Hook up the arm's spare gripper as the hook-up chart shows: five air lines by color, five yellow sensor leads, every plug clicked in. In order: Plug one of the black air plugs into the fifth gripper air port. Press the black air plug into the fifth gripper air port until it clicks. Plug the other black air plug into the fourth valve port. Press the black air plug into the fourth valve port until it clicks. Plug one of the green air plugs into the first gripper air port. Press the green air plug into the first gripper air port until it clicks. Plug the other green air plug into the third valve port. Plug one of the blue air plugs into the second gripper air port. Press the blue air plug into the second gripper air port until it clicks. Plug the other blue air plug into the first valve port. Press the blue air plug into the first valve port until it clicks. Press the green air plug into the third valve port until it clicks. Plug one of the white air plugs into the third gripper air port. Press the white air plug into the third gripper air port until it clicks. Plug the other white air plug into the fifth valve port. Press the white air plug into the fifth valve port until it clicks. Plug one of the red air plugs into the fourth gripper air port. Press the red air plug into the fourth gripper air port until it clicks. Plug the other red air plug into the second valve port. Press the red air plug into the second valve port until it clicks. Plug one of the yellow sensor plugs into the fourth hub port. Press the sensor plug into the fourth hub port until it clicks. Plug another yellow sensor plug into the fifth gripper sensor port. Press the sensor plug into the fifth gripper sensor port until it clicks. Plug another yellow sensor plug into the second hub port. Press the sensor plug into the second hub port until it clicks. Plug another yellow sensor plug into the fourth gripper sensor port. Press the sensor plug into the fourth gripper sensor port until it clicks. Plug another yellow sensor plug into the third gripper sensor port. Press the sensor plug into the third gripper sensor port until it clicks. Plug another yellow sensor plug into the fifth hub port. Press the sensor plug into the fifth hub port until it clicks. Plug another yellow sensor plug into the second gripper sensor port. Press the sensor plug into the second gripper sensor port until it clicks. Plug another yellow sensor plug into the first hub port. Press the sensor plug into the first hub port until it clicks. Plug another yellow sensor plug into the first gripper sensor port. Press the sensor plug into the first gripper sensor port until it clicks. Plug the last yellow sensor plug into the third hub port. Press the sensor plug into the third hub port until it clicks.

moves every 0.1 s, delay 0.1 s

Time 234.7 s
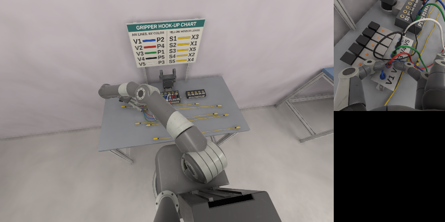C559 R437711410559573534553496416019t500478658i530622659m500520660r470623658e477620346

Rt500505500i500503497m500495500
hold
Rm500495500
Rt500504500i500503497m500495500
Rm500499500
Rt500501499i500503497m500495498r500501499
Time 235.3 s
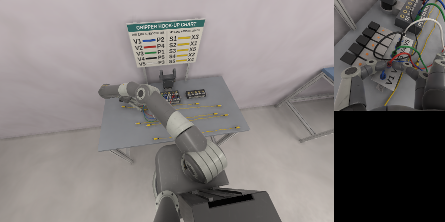C559 R437711410559573534553496415010t500482658i530621660m500515661r470623658e477620346

Rt500508495i500500499m500484491r500498502
Rt500514491i500497503m500475484r500494505
Rt500517490i500494505m500473482r500491507
R500500500i500494505r500491507
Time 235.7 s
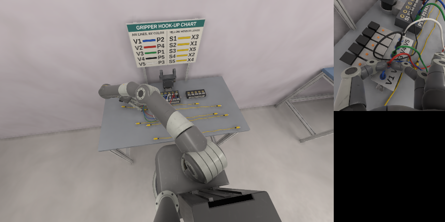C559 R437711410560573534553496415006t500483657i530617663m500513659r470619662e477621346

Ri500493505r500494505
Ri500494504r500497502
Ri500496503
Ri500495503r500498501
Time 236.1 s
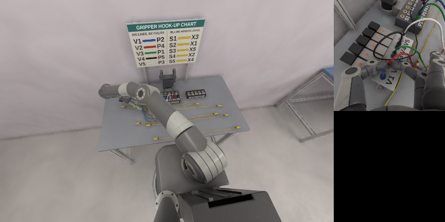C559 R437711410560573534553496415006t500483657i530610669m500513659r470609670e477621346

Rr500497502
Ri500498501r500497502
Ri500497501r500496502
Ri500496502r500498501
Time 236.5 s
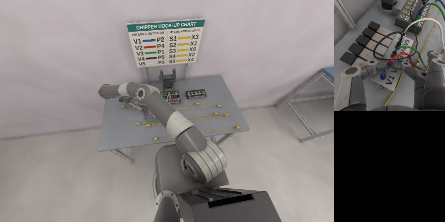C559 R437711410560573534553496415006t500483657i530605671m500513659r470605672e477621346

R500499499
R500498500i500495503r500497501
R500497500
hold
Rt500517490m500473482r500495502
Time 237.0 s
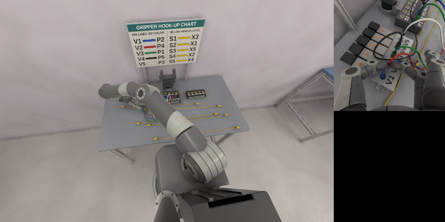C559 R437711410560573534553496415006t500483657i530599675m500513660r470601674e477620346

hold
Rr500495502
hold
R500497500
R500495500e504499502
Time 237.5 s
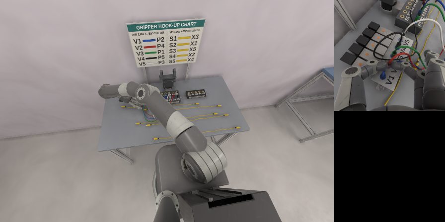C559 R437711410560573534553496415006t500484658i530599675m500513660r470596676e477620346

R500493500
R500493499
R500493499
R500492499
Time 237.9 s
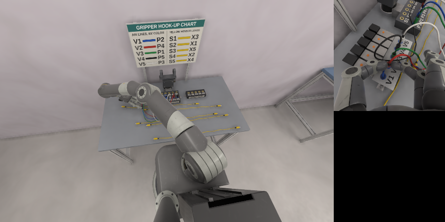C559 R437708410560573534553496416006t500484658i530598675m500513660r470595676e478619347

R500487500
R501481500
R501478500
R500476500
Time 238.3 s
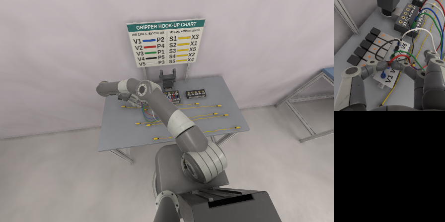C559 R437703410559573534554496416006t500484658i530598675m500513660r470595676e479614348

R500476500
R500476499
R500479500
R500484500
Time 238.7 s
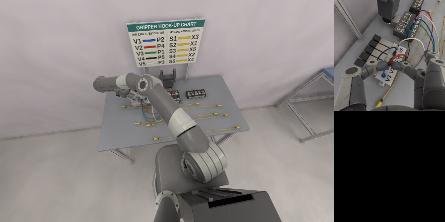C559 R437692410559573534554496416006t500484658i530598675m500513660r470595676e481607349

R501491500
R501496500
hold
hold
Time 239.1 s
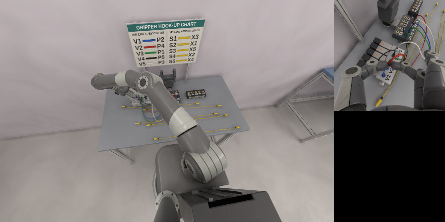C559 R437687410559573534553496416006t500484658i530598675m500513660r470595676e481604349

hold
hold
R502501501
R504503503e505505504
R507505505e506505505
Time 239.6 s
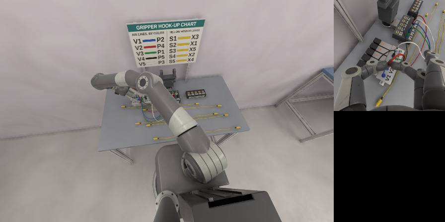C559 R437687410560573534553496416006t500484658i530598675m500513660r470595676e481604349

R508506506
R506505504
R505504503
hold
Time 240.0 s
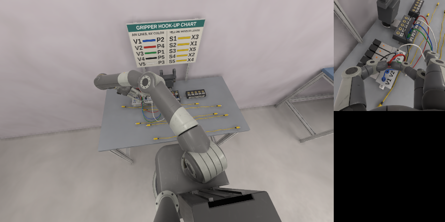C559 R440690412560573534553496415006t500484658i530598675m500513660r470595676e483605350

hold
hold
hold
hold
R500503500500501500500
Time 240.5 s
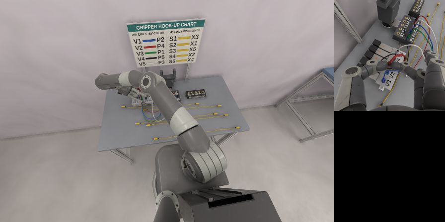C559 R441690413560573534553496416006t500484658i530598675m500513660r470595676e484606351

R499507500500503501500
R497511501500506501500
R496513501500507501500
R496515500499507500500
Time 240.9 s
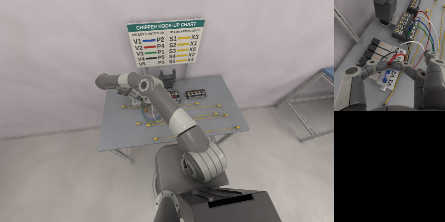C559 R440694413561574530548496412006t500484658i530598675m500513660r470595676e481609349

R496514501500507501500
R496514501500507501500
R497514501500506501500
R498513500500504500500
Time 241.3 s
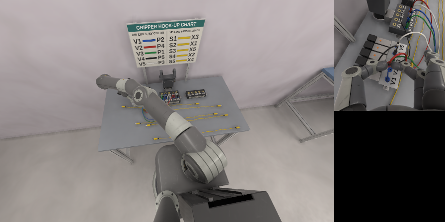C559 R438701413563575522537496407006t500484658i530598675m500513660r470595676e473621344

R499510500
R499509500
R500508500
R501508500501500500500
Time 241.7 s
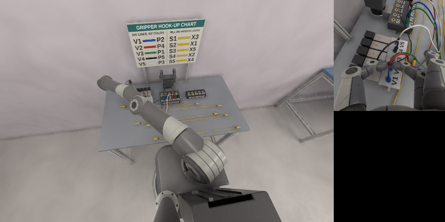C559 R438705413564575520535495406006t500484658i530598675m500513660r470595676e467631337

R501507500
R500504498
R498502497
R498500495
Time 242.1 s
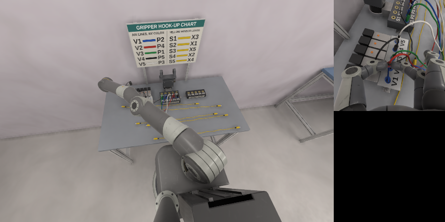C559 R438708412564574521535496406006t500484658i530598675m500513660r470595676e468632336

R499500493e510491512
R500499493
R499500492
R498500492
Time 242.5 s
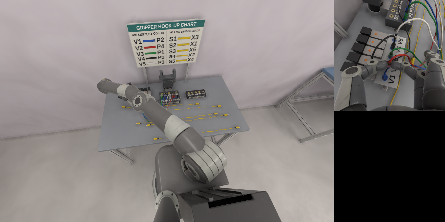C559 R437708410564574521535496406006t500484658i530598675m500513660r470595676e471629340

R499500492
R500499493
R500499494
R500500497499500500500
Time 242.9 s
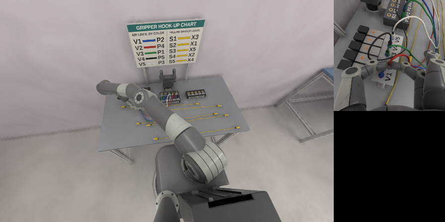C559 R437708406564574521535496406006t500484658i530598675m500513660r470595676e473626343

R500500501
R500500503
R500500504
R500500505
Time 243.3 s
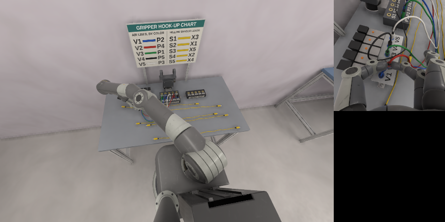C559 R437708407564575520535495406006t500484658i530598675m500513660r470595676e473627342

R500499505
R501499505
R501500506
R500500505
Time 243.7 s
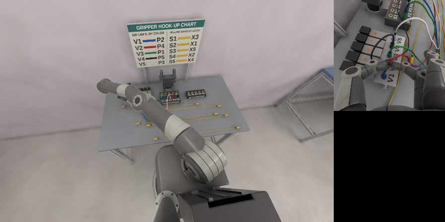C559 R437708409564575520535495406006t500484658i530598675m500513660r470595676e471629340

hold
R500499501
R501500501
hold
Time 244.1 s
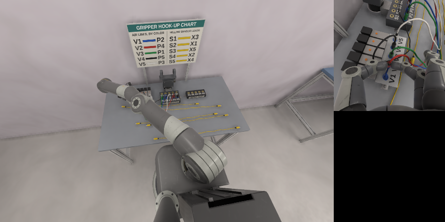C559 R437708410564575520535496406006t500484658i530598675m500513660r470595676e469631338

hold
R501500498
R501500496
R502499494
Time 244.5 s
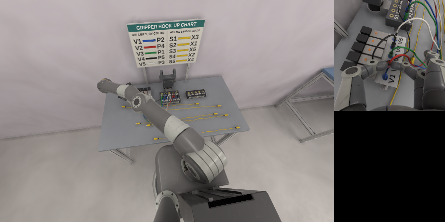C559 R437708410564574520535496406006t500484658i530598675m500513660r470595676e470630339

R503500491
R505500491
R506499490
R507500489
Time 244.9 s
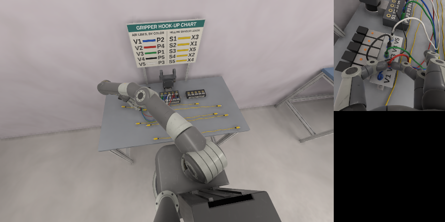C559 R439708406564574521535496407006t500484658i530598675m500513660r470595676e475625345

R507500488
R507500487
R507500487
R505501485
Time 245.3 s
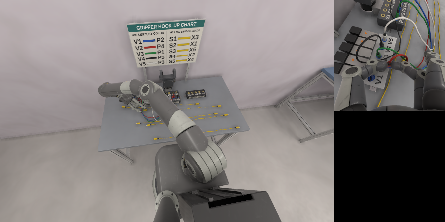C559 R442708400563575521535496407006t500484658i530598675m500513660r470595676e481619349

R500502484
R495503485
R490502487
R486501488e491507493
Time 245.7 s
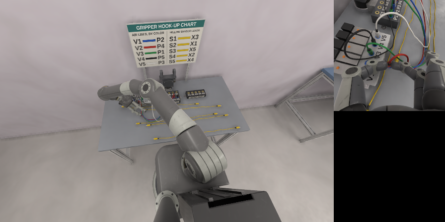C559 R441709394563574521535496406006t500484658i530598675m500513660r470595676e482616350

R484501490
R484501493
R482500495
R481500496
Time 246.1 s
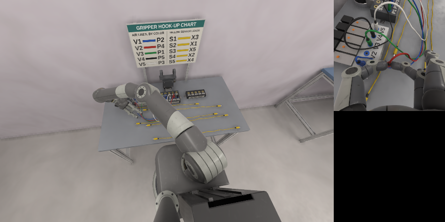C559 R434710390564574520535495406006t500484658i530598675m500513660r470595676e477619346

R481501497
R481500499
R483500500
hold
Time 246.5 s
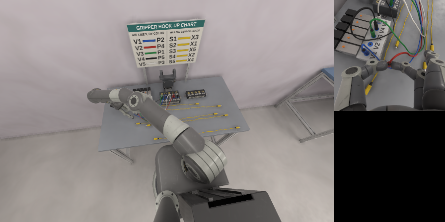C559 R425710389564574520535495406006t500484658i530598675m500513660r470595676e467625338

R501499500
R510498502
R516499502
R518500501
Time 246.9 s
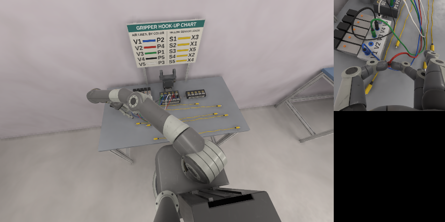C559 R427710389564574520535496406006t500484658i530598675m500513660r470595676e467625337

R517499501
R517498502
R517498503e517494514
R516498505
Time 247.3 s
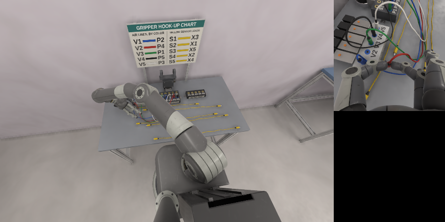C559 R435709390563574521535496407006t500484658i530598675m500513660r470595676e475618345

R516498507
R514497509
R511497510
R507498514
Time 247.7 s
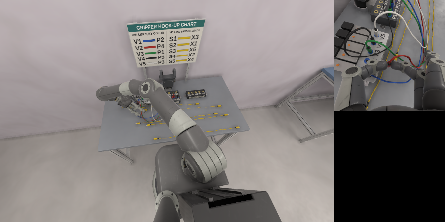C559 R441708394563575520535496406006t500484658i530598675m500513660r470595676e482616350

R504499516
R500499516
R497500515
R495500513
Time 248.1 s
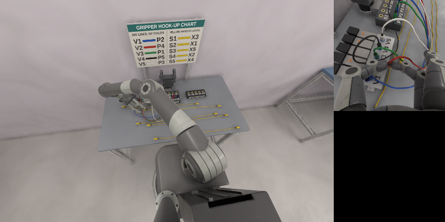C559 R442708400564575520535495406006t500484658i530598675m500513660r470595676e482617350

R494500512
R493500511
R494500511
R494500511
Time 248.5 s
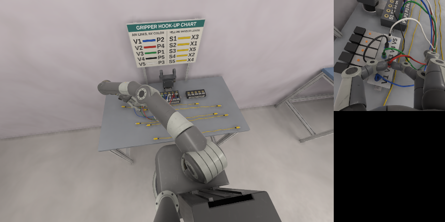C559 R439708406564575520535495406006t500484658i530598675m500513660r470595676e477623346

R495500511
R496500508
R497500505
R499500503
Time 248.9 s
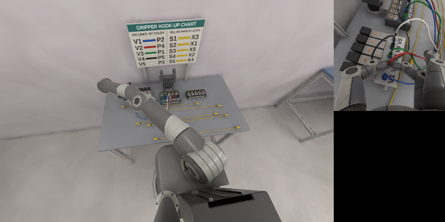C559 R438708410564575520535495406006t500484658i530598675m500513660r470595676e471629340

hold
hold
hold
hold
R500500500
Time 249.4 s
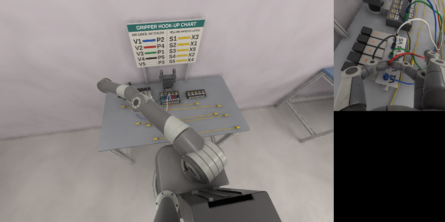C559 R437708410564574520535496406006t500484658i530598675m500513660r470595676e469630339

R500501500
R500504500
R500506500
R499507500
R500508500
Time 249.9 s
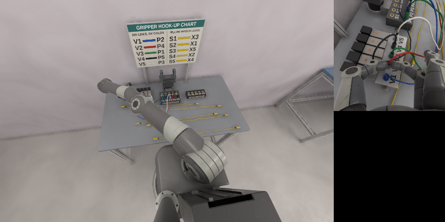C559 R437709410564574520535496406006t500484658i530598675m500513660r470595676e468632337

R500510500
R501511500e493514488
R501511499e495512490
R501511499500500500500e499507497
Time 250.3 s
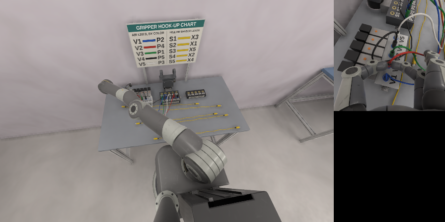C559 R437711411563575520535496406006t500484657i530598675m500513660r470595676e465637333

R501507499e504499505
R500503499e507494510
R500500500e505495507
R500498500e502497503
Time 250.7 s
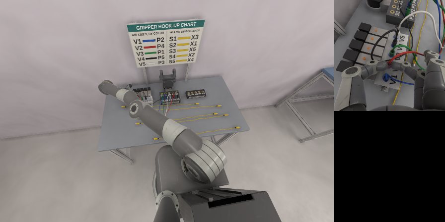C559 R437712410563575521535496406006t500484657i530598675m500513660r470595676e466637334

R500498500e500499501
hold
R500498500
hold
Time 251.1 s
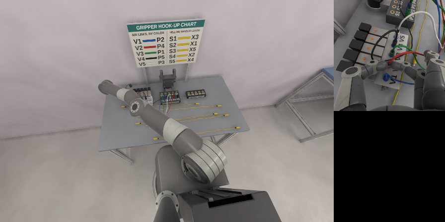C559 R437712410564574520535496406006t500484658i530598675m500513660r470595676e467636334

Ri500500499
Rt500511493i500507496m500480487r500507497
Rt500500498i500515491m500496495r500520489
Rt500492500i500519488m500508499r500522487
R500499500t500491500i500516489m500510500r500522484
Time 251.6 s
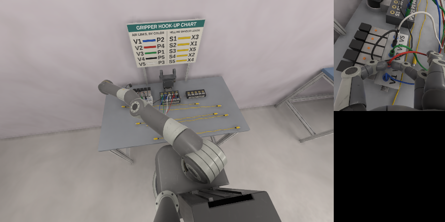C559 R437712410564574520535496406008t500483658i530608670m500514660r470607670e467636335

Rt500491501i500513490m500510501r500513490
Rt500496501i500509493m500505501
Rt500499500m500501500
hold
